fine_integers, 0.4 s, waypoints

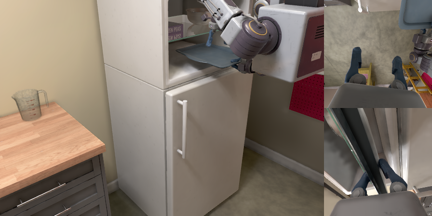R 445 -189 274, 100 7 -6, -6 0 -100, 3. L 366 18 425, 1 -2 -100, -23 -97 1, 72. Base. Camera -511 918 738, 74 -50 -45, -57 -82 -2
44504,-18873,27354,-12858,12069,-11253,348,36618,1785,42526,31055,-3585,190,7200,0,0,0

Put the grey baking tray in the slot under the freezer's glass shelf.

52571,-18392,24637,-12836,11853,-11256,13,36643,1779,42536,31055,-3584,194,7200,37,-22,0
